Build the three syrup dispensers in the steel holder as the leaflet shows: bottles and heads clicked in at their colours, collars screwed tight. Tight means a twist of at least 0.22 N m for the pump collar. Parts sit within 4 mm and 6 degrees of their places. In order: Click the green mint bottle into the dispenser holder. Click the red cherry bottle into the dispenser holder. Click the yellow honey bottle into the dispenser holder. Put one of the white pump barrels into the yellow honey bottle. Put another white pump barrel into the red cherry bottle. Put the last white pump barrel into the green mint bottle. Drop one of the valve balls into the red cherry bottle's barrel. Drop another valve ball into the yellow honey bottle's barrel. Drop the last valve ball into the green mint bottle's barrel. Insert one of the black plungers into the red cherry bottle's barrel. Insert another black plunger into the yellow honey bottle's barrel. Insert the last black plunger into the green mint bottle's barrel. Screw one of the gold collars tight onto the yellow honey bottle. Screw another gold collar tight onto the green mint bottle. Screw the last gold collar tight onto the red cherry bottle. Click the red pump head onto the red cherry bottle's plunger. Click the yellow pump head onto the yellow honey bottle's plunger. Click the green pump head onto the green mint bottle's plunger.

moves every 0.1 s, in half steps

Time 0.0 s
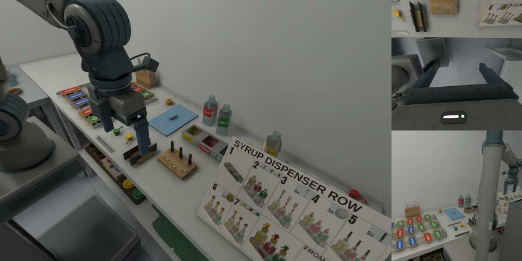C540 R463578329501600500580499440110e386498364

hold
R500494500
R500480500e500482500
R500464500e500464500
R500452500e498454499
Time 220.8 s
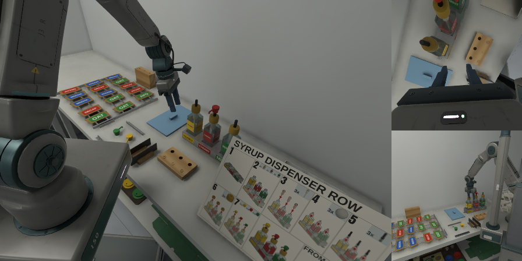C540 R483612415525597496481501402046e433496365

R396544513502424514500
R396544513499424516500
R395546511498424514500
R397548510495426513500
R398552508495426513500
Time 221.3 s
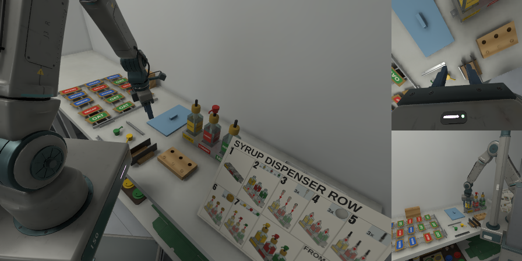C540 R455624418511599507549500413046e434495363

R401558506492426512500
R408560505492426511500
R418564505491432509500
R435564504492440506500
R459558502494454505500
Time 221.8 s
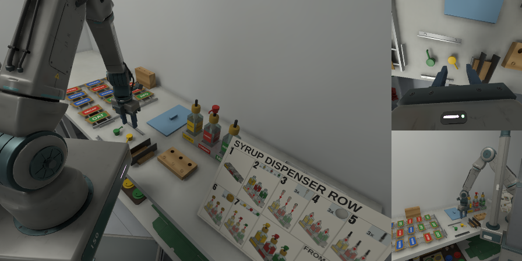C540 R433641419501600502591500459046e437504375

R478546501495470504500
R493526499498486501500
R499508498500496500500
hold
hold
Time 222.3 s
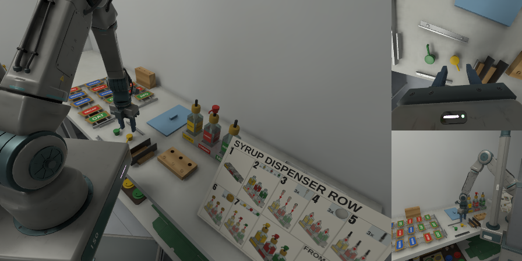C540 R432646419500600501595501468046e438509380

hold
hold
R495522504
R491544509500502500500
R493554508
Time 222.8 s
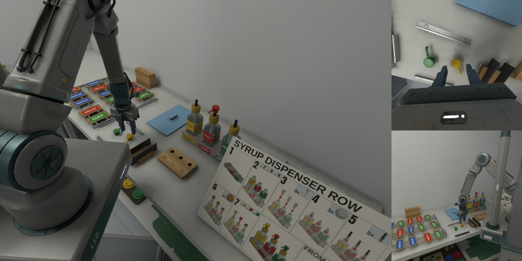C540 R430652420500600501594501467046e437513383

R497550504
R500540500
R500528500
R499516498
R500508500
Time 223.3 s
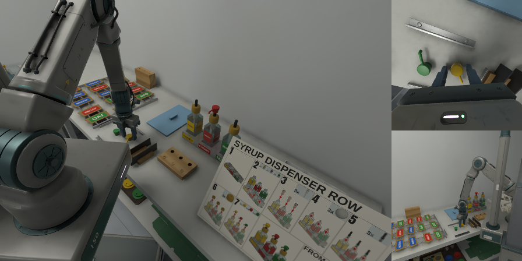C540 R430660421500600501594501467046e436520389

R500504500
hold
R499500498500500500460
R499500498500500500460
R500500500500500500471
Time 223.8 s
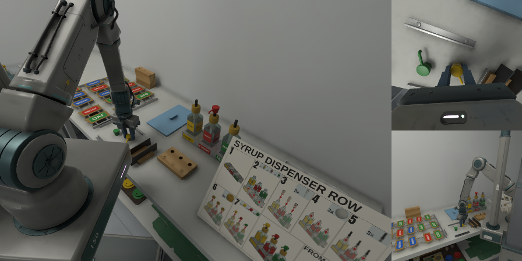C540 R430661421500600501594501467028e435520389

hold
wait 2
R502476499500502500500
R509448500500506500500
R529426502500512500500
R548416504500516500500
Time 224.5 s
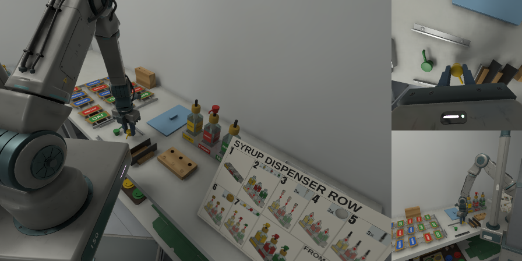C540 R433651421500600501593501462027e438513383

R565414507500520500500
R574420507500520500500
R582426506498520501500
R585430507498520501500
R587434508500522500500
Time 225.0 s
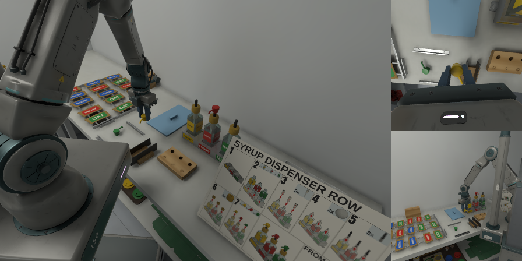C540 R453630423500600500584501446027e448502368

R589436507500522500500
R592438508499520498500
R593440510499520498500
R592442508500522500500
R592442508500522500500
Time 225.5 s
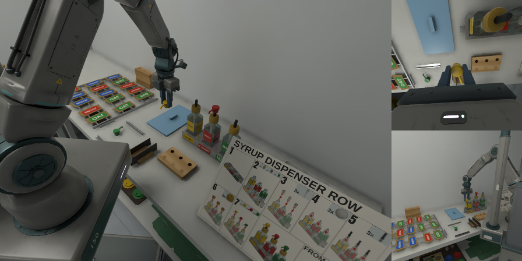C540 R478613425500600500572500430027e454500360

R594440507500522500500
R592442508500520500500
R587452508500518500500
R579462508501518497500
R560482505501514497500
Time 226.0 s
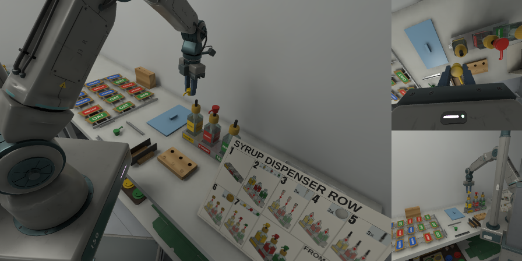C540 R502599427500600501558500418027e461502359

R539502504500510500500
R521508501
hold
hold
hold
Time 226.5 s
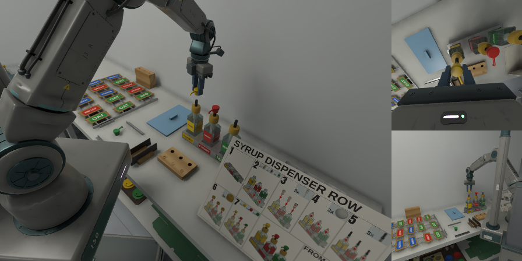C540 R507600428500600501554500416027e464505360

R500514500
R499526498
R499530498
R499524498
R499520498
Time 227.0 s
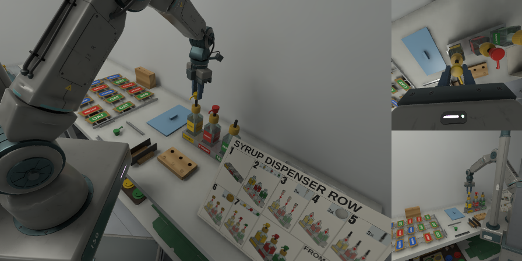C540 R507605427500600500554500416027e465506361

R500518500
R500514500
R500512500
R500518500
R500524500
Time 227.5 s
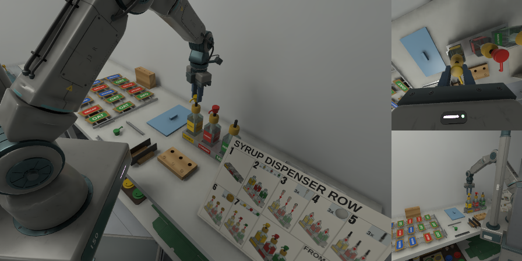C540 R507608428500600501554500416027e466507362

R499528498
R499530498
hold
R500532500
hold
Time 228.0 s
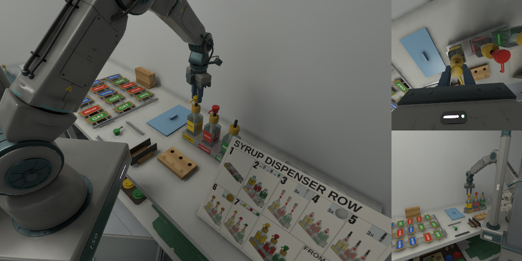C540 R507609428501600501554501416027e466508363

hold
R500516500
R500502500498500501516
R500498500
hold
